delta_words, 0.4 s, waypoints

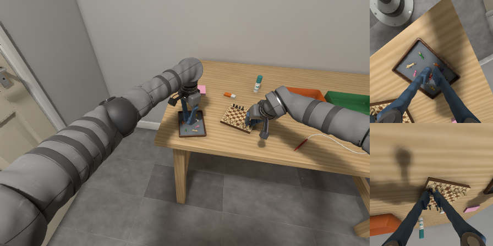R 287 594 591, -5 86 50, -100 -6 1, 10. L 17 603 615, 0 100 0, -60 0 80, 8. Camera 628, 0 71 70, 100 0 0

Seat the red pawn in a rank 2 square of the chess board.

R right 1 up 24 away 7 cw 1 L right 4 up 26 near 6 tipaway 3 cw 1 tipright 4 open 1
